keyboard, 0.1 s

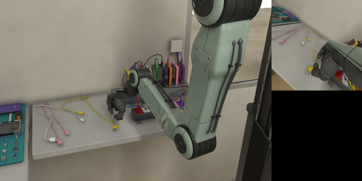R -97 717 1112, -16 98 -7, -46 -1 89, 9, tips 22 36 129, 24 77 130, 8 52 89, -14 48 80. Camera 1612, 0 47 88, 100 1 0

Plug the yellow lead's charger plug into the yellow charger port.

> a1 q7
